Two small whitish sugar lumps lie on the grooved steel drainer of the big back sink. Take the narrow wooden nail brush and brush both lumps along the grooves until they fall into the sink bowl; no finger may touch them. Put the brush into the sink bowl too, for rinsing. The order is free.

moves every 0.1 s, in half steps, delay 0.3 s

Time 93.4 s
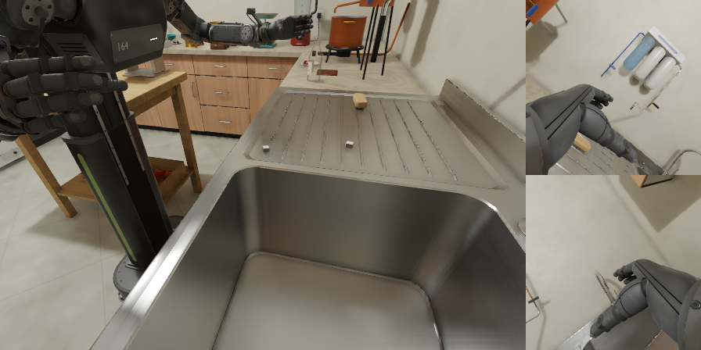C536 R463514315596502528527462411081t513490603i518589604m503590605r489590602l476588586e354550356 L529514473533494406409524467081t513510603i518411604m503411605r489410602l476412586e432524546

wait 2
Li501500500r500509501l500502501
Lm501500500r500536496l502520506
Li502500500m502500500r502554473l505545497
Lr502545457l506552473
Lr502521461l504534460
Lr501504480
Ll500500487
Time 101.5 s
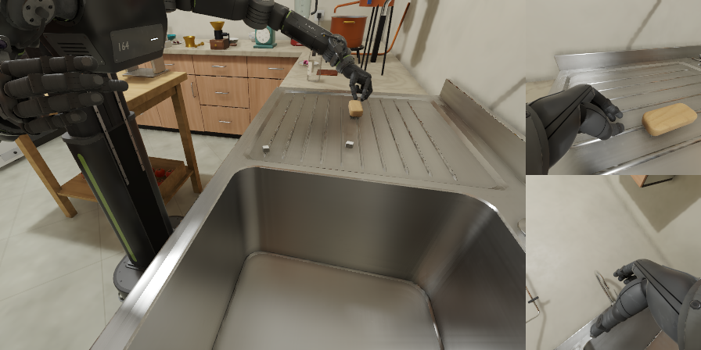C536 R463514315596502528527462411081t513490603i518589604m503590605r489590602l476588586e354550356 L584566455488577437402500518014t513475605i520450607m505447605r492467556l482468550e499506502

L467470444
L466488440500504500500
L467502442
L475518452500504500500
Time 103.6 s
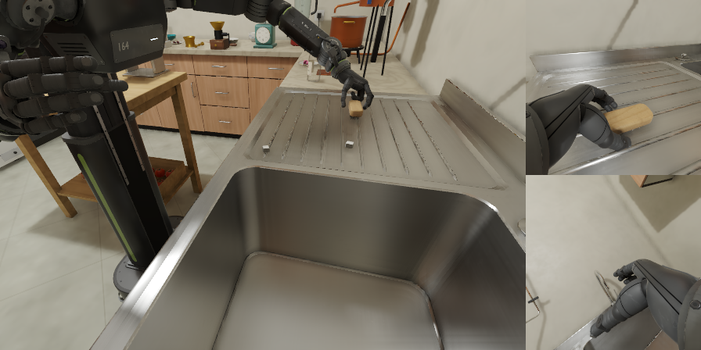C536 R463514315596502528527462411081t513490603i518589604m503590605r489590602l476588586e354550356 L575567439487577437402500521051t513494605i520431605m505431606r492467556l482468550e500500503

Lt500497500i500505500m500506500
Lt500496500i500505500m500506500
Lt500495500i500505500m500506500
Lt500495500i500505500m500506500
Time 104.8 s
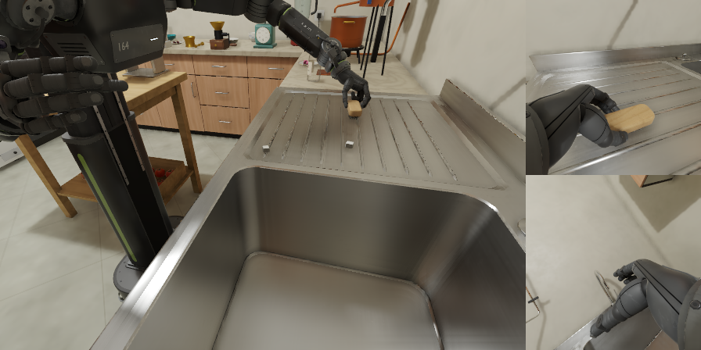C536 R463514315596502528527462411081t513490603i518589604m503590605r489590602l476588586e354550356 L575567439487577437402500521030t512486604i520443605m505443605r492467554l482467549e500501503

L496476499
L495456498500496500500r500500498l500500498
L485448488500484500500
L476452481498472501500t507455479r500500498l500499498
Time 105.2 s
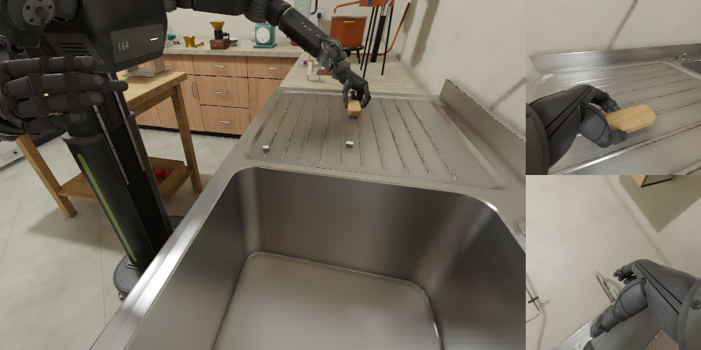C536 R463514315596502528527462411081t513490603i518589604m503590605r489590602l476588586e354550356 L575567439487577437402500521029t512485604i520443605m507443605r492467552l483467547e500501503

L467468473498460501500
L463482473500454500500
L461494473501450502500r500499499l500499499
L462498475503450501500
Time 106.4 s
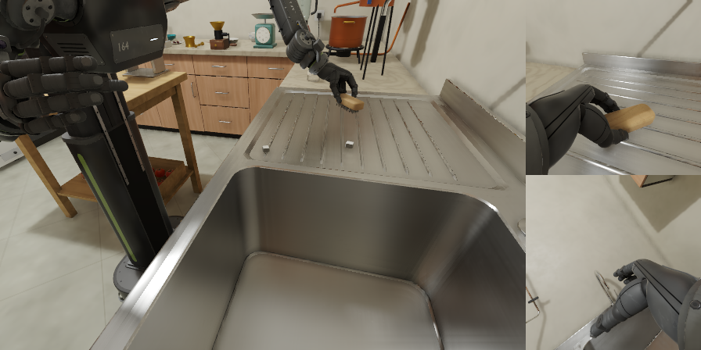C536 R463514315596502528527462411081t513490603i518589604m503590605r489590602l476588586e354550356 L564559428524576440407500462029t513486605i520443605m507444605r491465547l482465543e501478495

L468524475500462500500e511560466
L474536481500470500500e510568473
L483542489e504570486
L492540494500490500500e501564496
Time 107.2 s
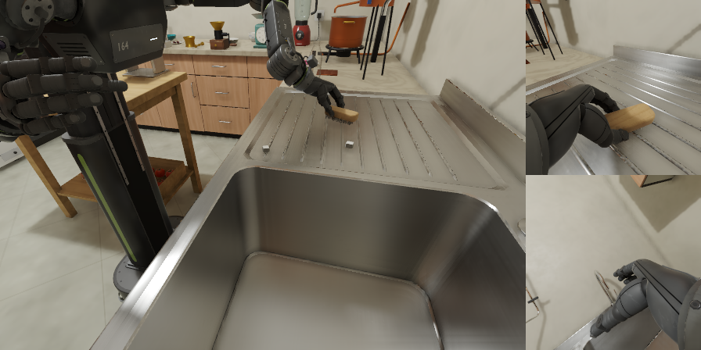C536 R463514315596502528527462411081t513490603i518589604m503590605r489590602l476588586e354549356 L556565421545577455429500430029t514486605i520443605m507444605r491465547l482465543e504493486

hold
hold
hold
L499498503
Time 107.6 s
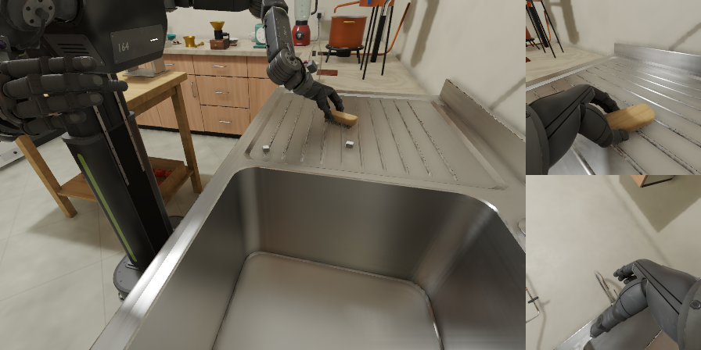C536 R463514315596502528527462411081t513490603i518589604m503590605r489590602l476588586e355550356 L556567421546577455430500429029t514486605i520443605m507444605r491465547l482465543e504496486

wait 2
Lt502475493i499512496m498513495r500499500
L499500503t500501500i500501500m500501500r500500499
Li500499500m500499500r500501500
Lt500501500i499498500m501498500r500501500
Lt500500499i500497500m500498500
Lt500501500i500497500m500497500r500499500
Lt500504500i500492500m500492500r500500502l500500502
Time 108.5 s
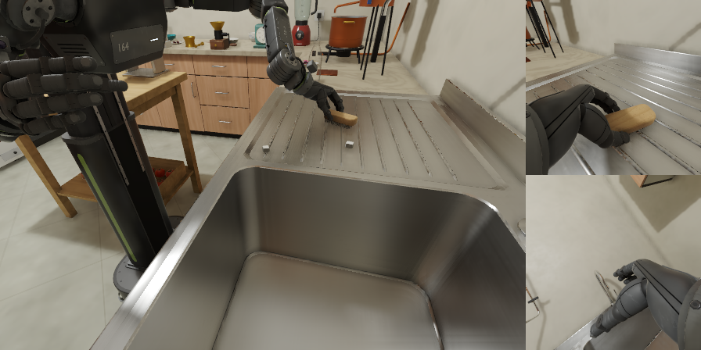C536 R463514315596502528527462411081t513490603i518589604m503590605r489590602l476588586e355550356 L556568421546577455430500429034t514489605i520442605m507443606r491466547l482465543e504496486

Lt499507500i500487500m499487500r500500504l500501503
Lt499510500i500483500m499484500l501502503
Lt499511500i500485500m499485500l500501504
Lt500507500r500499503
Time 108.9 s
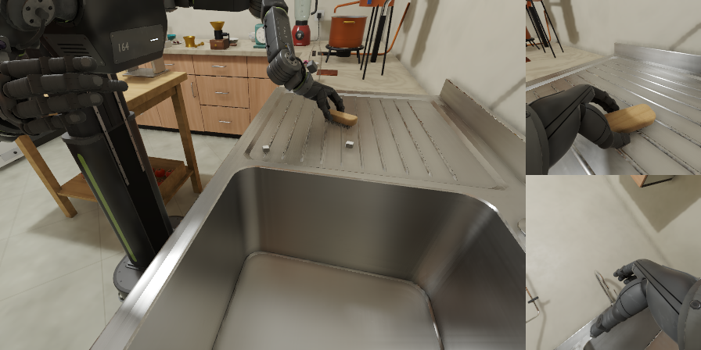C536 R463514315596502528527462411081t513490603i518589604m503590605r489590602l476588586e355550356 L556568421546577455430500429042t514491604i520436605m507437606r492466548l482465544e504496486

Lr500500503
Lr500500503l500500501
Ll501500501
hold
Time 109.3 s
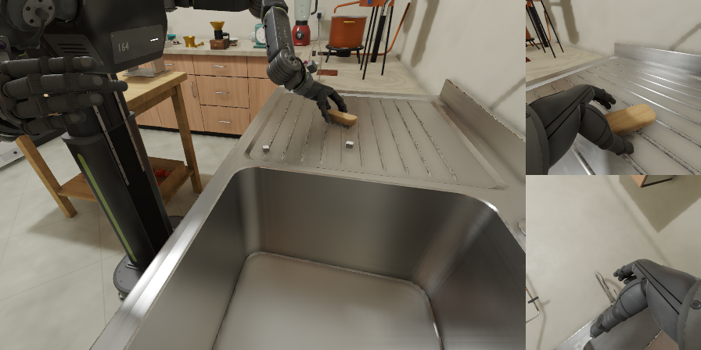C536 R463514315596502528527462411081t513490603i518589604m503590605r489590602l476588586e355550356 L556568421546577455430500429070t513502604i520419605m506420606r492465552l482467548e504496486

Lr500500501
L497488503l500500501
L495468510500504500500e494498532
L493444517500506500500
L491426529500510500500
L493420547500514500500
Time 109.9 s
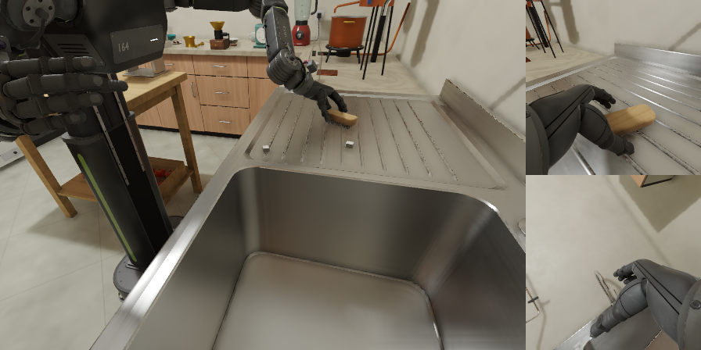C536 R463514315596502528527462411081t513490603i518589604m503590605r489590602l476588586e355550356 L556567421546577455429500429071t513502604i520419605m506420606r492466555l482467550e504496486

L501426574500522500500e465472610
L509436603498530501500
L515448626497536499500
L518458642497540499500
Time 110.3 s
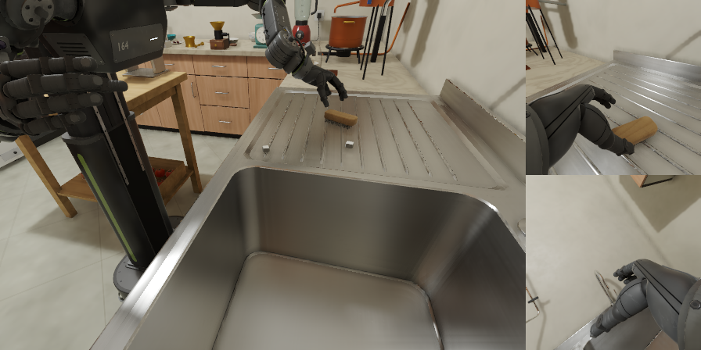C536 R463514315596502528527462411081t513490603i518589604m503590605r489590602l476588586e354549356 L555556426543577453426500433071t513502604i520419605m506420606r492466555l482467550e503492495

L520464648499542498500e406480631
L520468646500540500500
L520468641500540500500
L517472626500536500500e422496572
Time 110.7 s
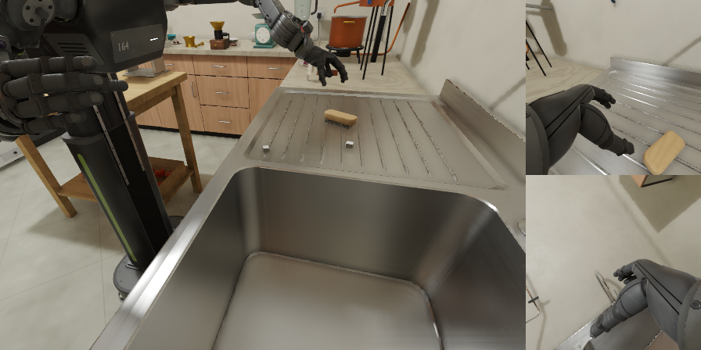C536 R463514315596502529527462412081t513490603i518589604m503590605r489590602l476588586e354550356 L557548445533577445414500448071t513502604i520419605m506420606r492466555l482467550e493489517

L514474601499530498500e436504554
L510480571499520498500e459510534
L506486540
hold
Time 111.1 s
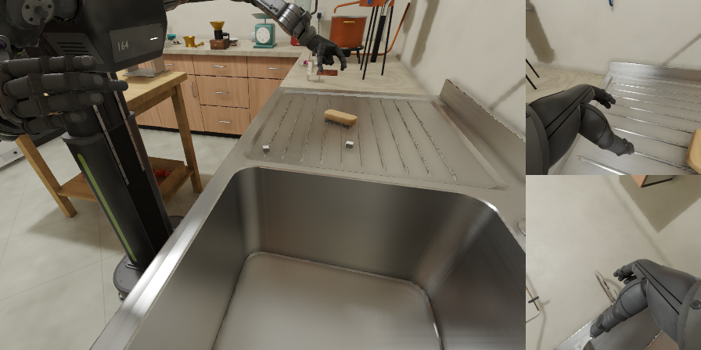C536 R463514315596502529527462412081t513490603i518589604m503590605r489590602l476588586e354549356 L560544466520577440405499467071t513502604i520419605m506420606r492466555l482467550e479486533

hold
hold
hold
hold
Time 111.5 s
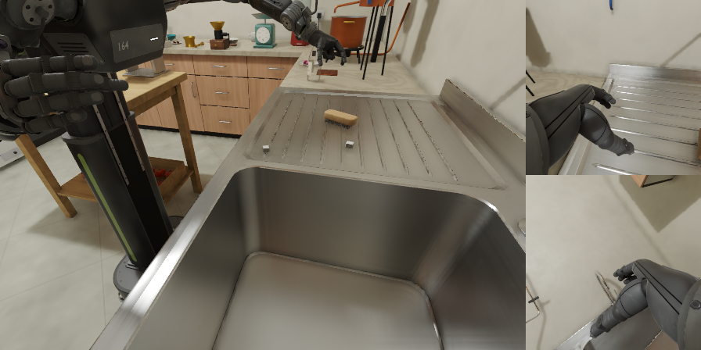C536 R463513315596502528527462412081t513490603i518589604m503590605r489590602l476588586e354550356 L561542473517577438404500474071t513502604i520419605m506420606r492466555l482467550e474488538

hold
hold
L497498497
hold
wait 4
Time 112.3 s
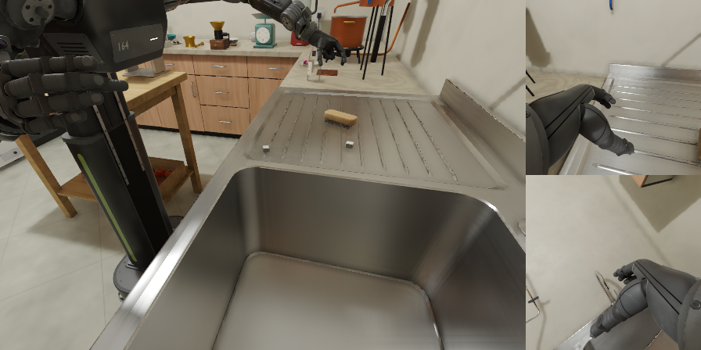C536 R463514315596502528527462412081t513490603i518589604m503590605r489590602l476588586e354550356 L561542473517577438404500474071t513502604i520419605m506420606r492466555l482467550e474488538

Ri501500500r500493501l500499501
Rm501500500r500468497l501483506
Ri502500500m502500500r501447476l505456499
Rr502454458l506447476
Rr501476461l504464460
Rr500496477
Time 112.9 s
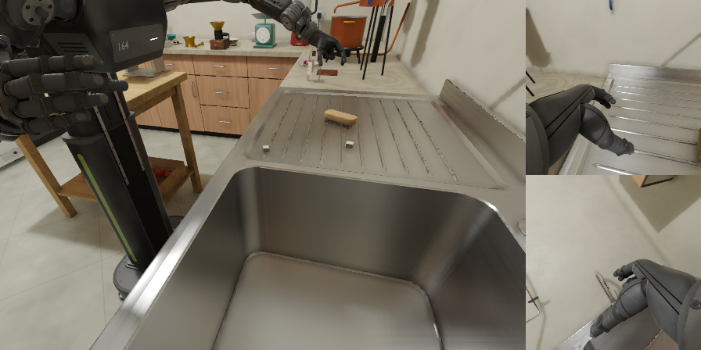C536 R463514315596502528527462412081t513490603i519589604m504590605r489570602l477578590e354550356 L561542473517577438404500474071t513502604i520419605m506420606r492466555l482467550e474488538

Rr500499494l500501485
Rr501500498l500500496
R498500501r501500498l501500498
R504506501r500501497
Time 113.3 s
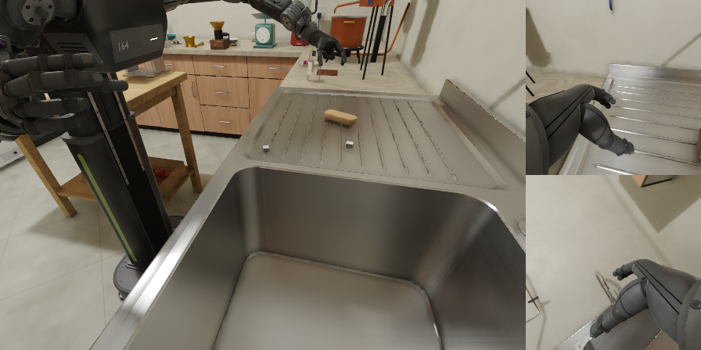C536 R463514315596502528527462412081t513489603i520589604m505590605r491534559l482533553e354550356 L561542473517577438404500474071t513502604i520419605m506420606r492466555l482467550e474488538

R518516502503496501500r500500497
R537530504504494505500l500500499
R559544511505490507500 L497498499
R583556519506486511500e574546487
R607566534505480513500e593550482
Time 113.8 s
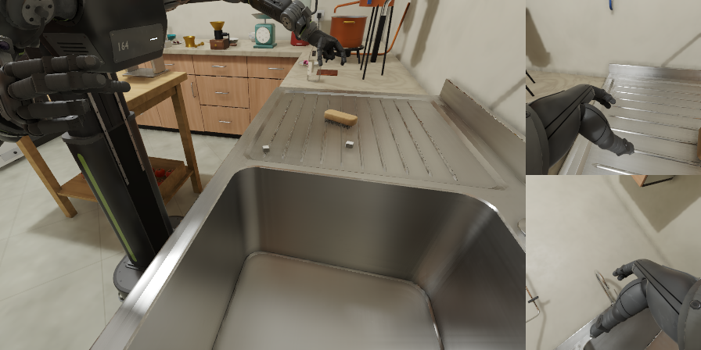C536 R464514315596502529527462412081t513489603i520589604m505590605r491534557l482533551e355550356 L561542473517577438404500474071t513502604i520419605m506420606r492466555l482467550e474488538

R634574555502474518500e614552479
R657576578497468522500e633548474
R676574610490460527500e650540475
R687566646483452529500
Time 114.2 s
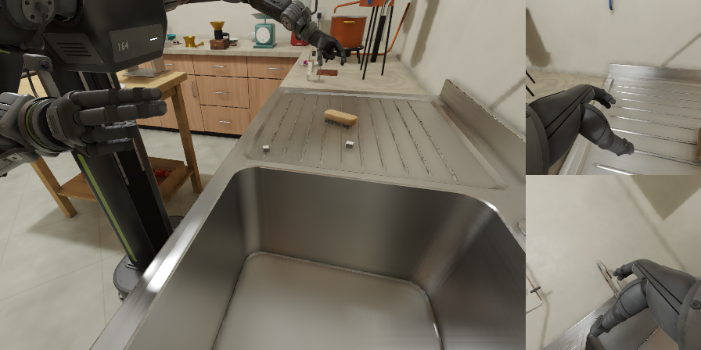C536 R476522318593505535535466413081t513489603i520589604m505590605r492534556l482533550e365556353 L561542473517577438404500474071t513502604i520419605m506420606r492466555l482467550e474488538

R691552687476444528500
R684530739470434523500
R663508788464426519500
R631490825453418512500e705472521
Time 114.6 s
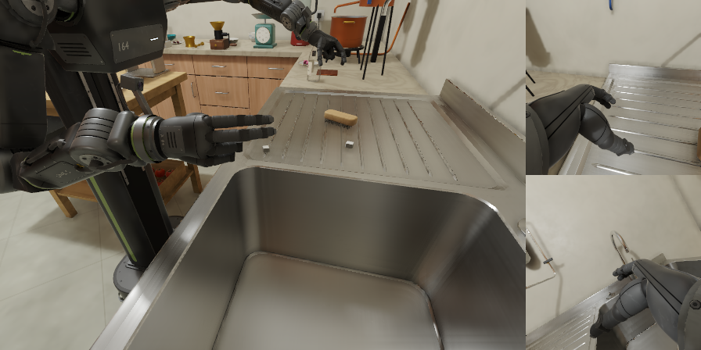C536 R502535333584517552555469422081t513489603i520589604m505590605r492534556l482533550e387563349 L561542473517577438404500474071t513502604i520419605m506420606r492466555l482467550e474488538

R592482841439416509500e702450526
R554486833422416502500e696428526
R521498806409422496500e686408528
R496518764397428490500e672392531
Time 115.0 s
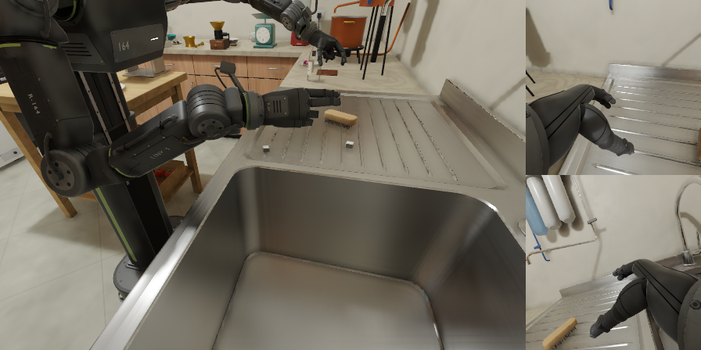C536 R529539374557536574582467453081t513489603i520589604m505590605r492534556l482533550e417563350 L561542473517577438404500474071t513502604i520419605m506420606r492466555l482467550e474488538

R483538712388436484500e656378532
R484554654382448478500e637370532
R495560595381458474500e618366533
R509558543383468469500e599366533
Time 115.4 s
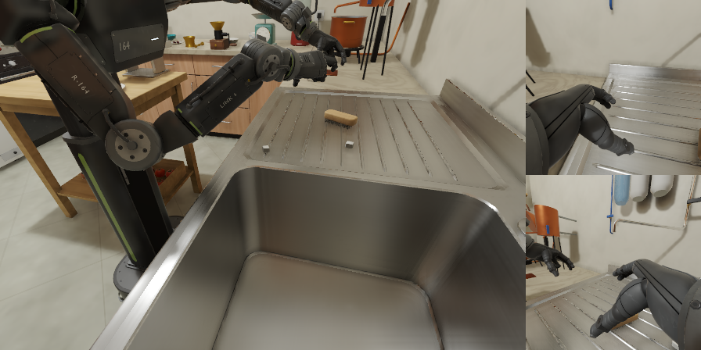C536 R536540424525568568591458508081t513489603i520589604m505590605r492534556l482533550e446551355 L561542473517577438404500474071t513502604i520419605m506420606r492466555l482467550e474488538

R525546500389478467500e581370531
R539532467397486466500e564380531
R547514447408492467500e547394526
R549500440419496469500e534410524
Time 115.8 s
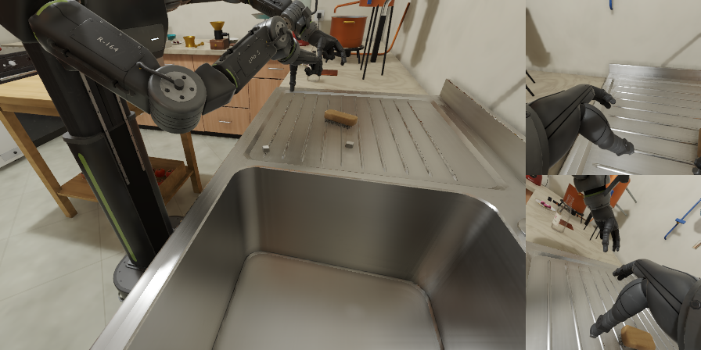C536 R535550443523595521578469554081t513489603i520589604m505590605r492534556l482533550e466532359 L561542473517577438404500474071t513502604i520419605m506420606r492466555l482467550e474488538

R547488441435500472500e524426521
R538484451450502477500e517440519
R527484463465502485500e512458515
Re506476511
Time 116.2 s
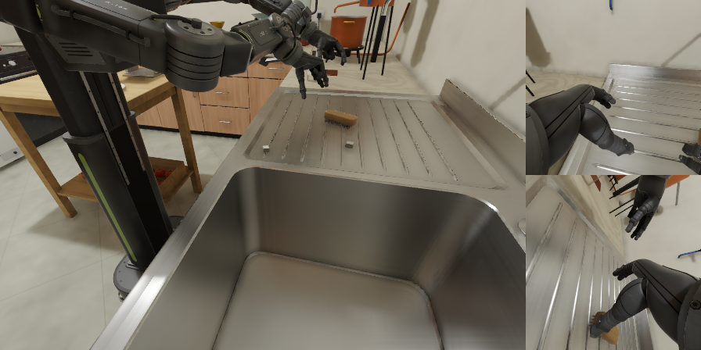C536 R543554435539588473570490570081t513489603i520589604m505590605r492534556l482533550e474515363 L561542473517577438404500474071t513502604i520419605m506420606r492466555l482467550e474488538

hold
hold
R497498497
hold
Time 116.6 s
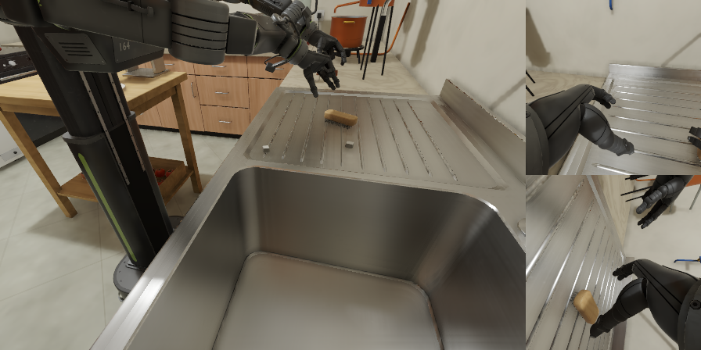C536 R548552428547575454570500571081t513489603i520589604m505590605r492534556l482533550e477507365 L561542473517577438404500474071t513502604i520419605m506420606r492466555l482467550e474488538

hold
hold
hold
R495498498
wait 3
R504514488t500501500i500497501m500499500
R514532478500498500500t500505501i500492501m500495500
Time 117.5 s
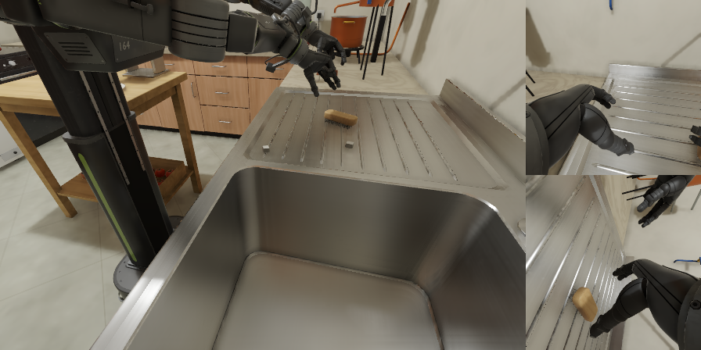C536 R548551427547575453570500571081t513489603i520589604m505590605r492534556l482533550e477506365 L561542473517577438404500474071t513502604i520419605m506420606r492466555l482467550e474488538

R523550469
R527558467t500508501i500495500m500495500
R524558471499498498500t500507501i500496500m500495500
R515552478t500506500i500495500m500495500
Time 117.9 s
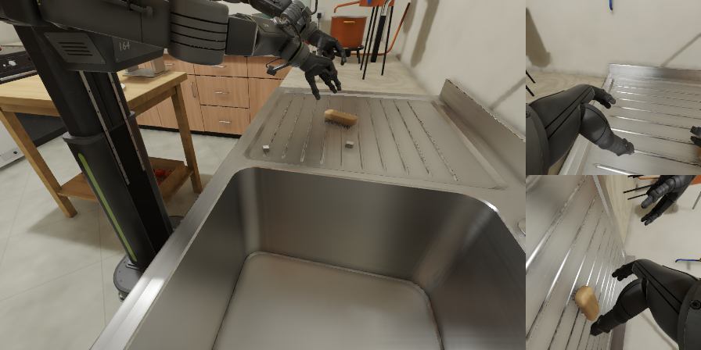C536 R550554426547575453570500571080t513492604i520583606m505587605r492534556l482533550e477507364 L561542473517577438404500474071t513502604i520419605m506420606r492466555l482467550e474488538

R507546485t500504500i500495500m500495500
R505538490t500504500i500495500m500495500
R502526493t500505500i500495500m500495500
Ri500495500m500495500
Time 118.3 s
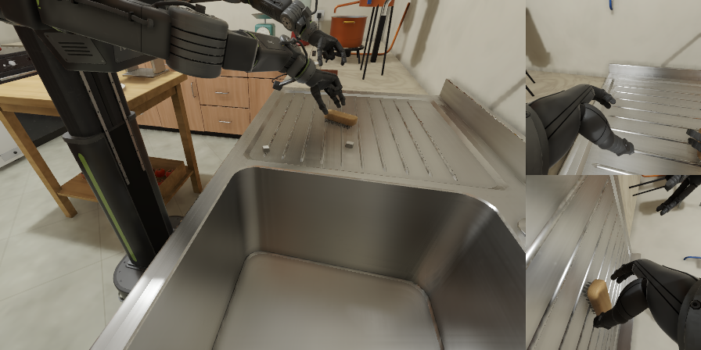C536 R553563422548574453569500572066t513500605i520577605m505581605r492534556l482533550e475512364 L561542473517577438404500474071t513502604i520419605m506420606r492466555l482467550e474488538

Rt500504500i500495500m500495500
Rt500504500i500495500m500495500
Rt500504500i500495500m500495500
Rt500504500i500495500m500495500
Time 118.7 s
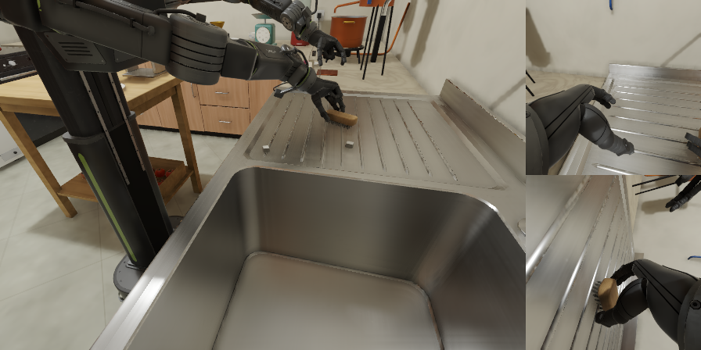C536 R554567421548574453569500572055t513505605i520571605m505575605r492534556l482533550e475515365 L561542473517577438404500474071t513502604i520419605m506420606r492466555l482467550e474488538

Rt500504500i500495500m500495500
Rt500504500i500495500m500495500
Rt500504500i500495500m500495500
Rt500504500i500495500m500495500
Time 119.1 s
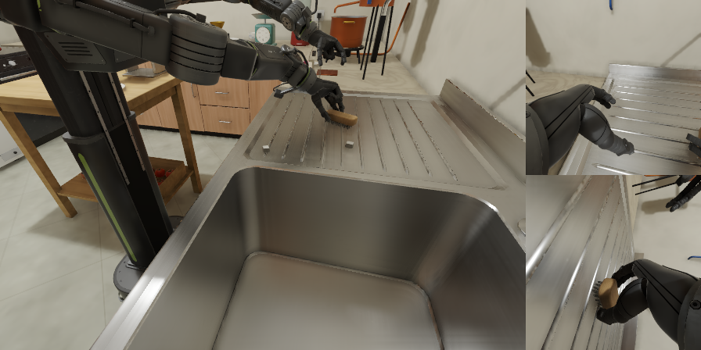C536 R554567421548574453569500572045t513509605i520565605m505569605r492534556l482533550e475515365 L561542473517577438404500474071t513502604i520419605m506420606r492466555l482467550e474488538

Rt500504500i500495500m500495500
Rt500504500i500499500m500495500
Rt500499500m500495500
Rm500497500
